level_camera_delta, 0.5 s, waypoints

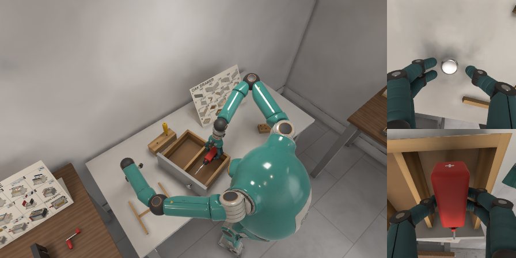R 90 1266 757, -15 97 -19, 78 0 -62, 35, tips 0 -26 144, 12 26 146, -12 26 146. L -361 1368 620, 0 100 -1, 78 0 -63, 47, tips 0 32 145, 12 -32 146, -12 -32 146. Base. Camera 1403, -1 80 60, 100 2 0

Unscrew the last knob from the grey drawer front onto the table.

R501498500500500500486t500543475i500463483m500464484 L560460500525500480499t500500500i500501500m500501501 B500500500
